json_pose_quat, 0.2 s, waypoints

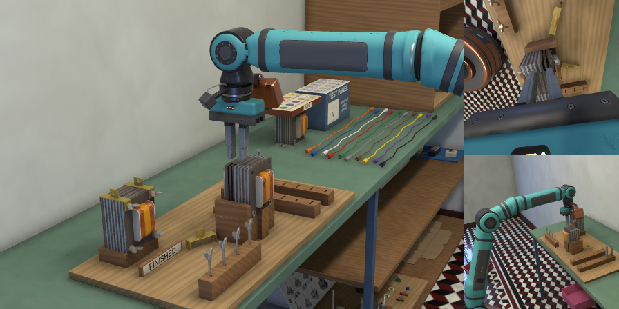R 788 186 218, 0 0 -100, 99 16 0, 18. Base. Camera -61 1214 653, 61 -73 -31, -77 -64 -3
{"arm": {"position": [0.788, 0.186, 0.218], "rotation": [0.000, -0.650, -0.760, -0.002], "gripper": 0.018}, "base": [0.000, 0.000, 0.000]}

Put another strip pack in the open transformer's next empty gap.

{"arm": {"position": [0.820, 0.129, 0.219], "rotation": [-0.003, -0.650, -0.760, 0.002]}}
